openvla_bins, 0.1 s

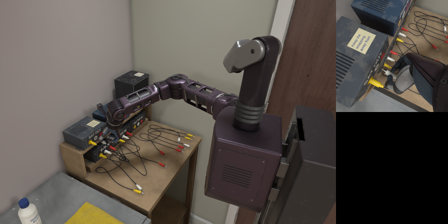R -284 134 1050, -64 76 10, 36 18 92, 1, tips 16 28 91, 15 47 92, 6 38 53, -8 36 47, -18 35 42. Base. Camera 1619, 3 -86 -51

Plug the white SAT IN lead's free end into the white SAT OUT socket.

128 128 128 128 128 128 0 128 128 128 128 128 128 128 128 128 128 128 128 128 128 128 128 128 128
